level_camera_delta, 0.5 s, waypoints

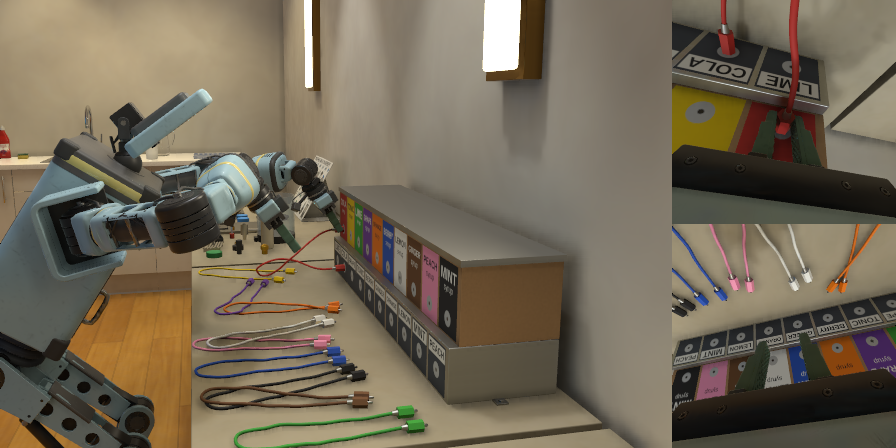R -101 336 1522, 56 82 13, -21 0 98, 38. L 4 406 2087, 49 86 11, -21 0 98, 19. Base. Camera 557, 0 19 98, 100 1 0

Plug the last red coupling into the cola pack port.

R499500500 L499502498500500500519 B500500500
